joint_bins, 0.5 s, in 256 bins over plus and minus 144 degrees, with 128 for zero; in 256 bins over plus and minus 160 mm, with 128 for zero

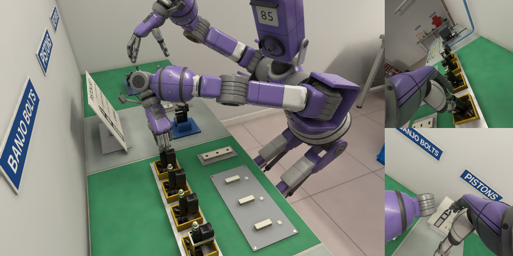R joints 155 27 -71 73 -101 103 -136, 586 -120 1182, 0 0 -100, 100 0 0, 96, tips 15 -12 123, 21 106 124, 4 106 125, -13 107 122. L joints 142 -12 -120 26 99 -116 129, 627 66 936, -1 0 -100, 20 -98 0, 20, tips 15 -29 125, 24 -65 126, 6 -65 125, -10 -40 66. Torso joints 275. Base. Camera 733 726 1491, -26 -76 -59, -94 35 -4

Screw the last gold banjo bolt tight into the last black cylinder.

128 128 128 128 128 128 128 255 128 128 128 128 128 128 128 128 128 128 128 128 130 131 129 135 128 130 129 0 128 123 128 128 136 128 128 135 128 128 128 128 128 128 128 128
